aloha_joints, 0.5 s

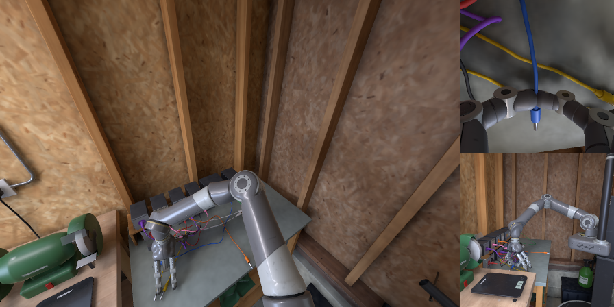R joints -1 65 61 100 -82 65 -121, 452 407 18, -3 7 -100, -98 -20 2, 0, tips 0 -12 157, 30 112 167, 0 6 159, -30 111 168. Torso joints 752. Base. Camera 30 147 847, 86 -9 -50, -11 -99 0
[-0.026, 1.134, 1.057, 1.754, -1.433, 1.127, -2.120, 0.00, 0.000, -0.012, 0.157, 0.030, 0.112, 0.167, 0.000, 0.006, 0.159, -0.030, 0.111, 0.168, 0.752, 0.000, 0.000, 0.000]

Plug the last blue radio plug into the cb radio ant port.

[0.098, 1.019, 1.156, 1.874, -1.379, 1.171, -2.149, 0.00, 0.000, -0.007, 0.155, 0.030, 0.099, 0.175, 0.000, -0.002, 0.155, -0.030, 0.098, 0.175, 0.751, 0.000, 0.000, 0.000]
